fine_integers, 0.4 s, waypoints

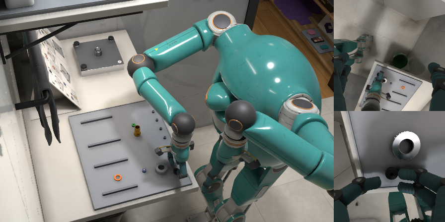R 345 81 37, 1 -1 -100, -13 -99 0, 24, tips 0 -21 129, 12 21 130, -12 20 131. L 339 320 320, -1 0 -100, 96 26 -1, 126, tips 0 75 145, 12 -74 147, -12 -74 147. Base. Camera 849 885 1350, -33 -59 -74, -90 42 6
34512,8122,3674,31298,-2004,106,2393,0,-2084,12902,1152,2052,13025,-1151,1985,13065,33918,31954,31954,-18993,-24886,58,12610,0,7514,14545,1151,-7404,14655,-1151,-7404,14655,0,0,0

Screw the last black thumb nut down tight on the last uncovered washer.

34257,7885,961,31306,-2038,106,2396,0,-2073,12907,1151,2037,13026,-1152,1975,13073,33922,31976,31944,-18990,-24889,62,12610,0,7514,14544,1151,-7404,14655,-1151,-7404,14655,-21,-19,0
